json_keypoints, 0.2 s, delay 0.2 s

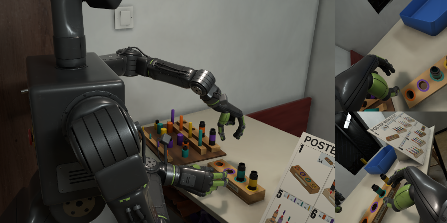R 431 67 849, 88 39 -28, 41 -91 1, 32, tips 15 23 124, 23 70 126, 6 71 125, -10 40 66, -21 39 60. L 546 191 901, 2 -1 -100, -100 0 -2, 37, tips 15 -21 124, 24 -72 126, 6 -73 125, -10 -40 66, -22 -40 59. Base. Camera -63 -747 1405, 35 87 -36, 93 -37 2
{"right": {"points": [325.4, 20.2, 882.9, 420.0, 91.0, 849.1, 441.3, 43.4, 849.6], "thumb": [15.0, 23.3, 124.3], "index": [23.4, 70.4, 125.6], "middle": [6.0, 70.5, 125.5], "ring": [-9.9, 40.1, 66.4], "little": [-21.3, 39.0, 59.7]}, "left": {"points": [543.9, 192.1, 1020.9, 517.7, 191.3, 900.5, 574.2, 191.4, 901.4], "thumb": [14.5, -21.0, 124.3], "index": [23.6, -72.4, 125.7], "middle": [6.2, -72.7, 124.8], "ring": [-9.6, -40.2, 65.5], "little": [-21.8, -39.5, 59.5]}, "base": [0.0, 0.0, 0.000]}

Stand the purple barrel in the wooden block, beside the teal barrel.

{"right": {"points": [325.4, 20.0, 883.0, 419.9, 90.8, 849.3, 441.3, 43.1, 849.7], "thumb": [15.1, 23.0, 124.3], "middle": [6.0, 70.7, 125.6], "ring": [-9.9, 40.1, 66.5], "little": [-21.1, 39.0, 60.2]}, "left": {"points": [559.9, 286.4, 1020.7, 533.2, 291.6, 900.5, 588.4, 279.9, 901.0], "thumb": [14.6, -20.6, 124.4], "index": [23.6, -72.9, 125.7], "middle": [6.3, -72.5, 124.8], "ring": [-9.6, -40.2, 65.4], "little": [-21.7, -39.5, 59.6]}, "base": [-0.1, 0.1, 0.000]}
